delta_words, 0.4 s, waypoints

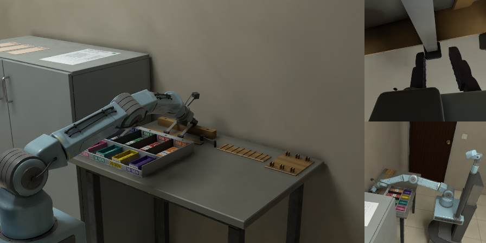R 45 667 1953, 51 59 63, -78 0 63, 34. Base. Camera 724, 0 32 95, 100 1 0

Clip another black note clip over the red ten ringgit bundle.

R right 2 down 7 away 3 tipaway 0 B500500500
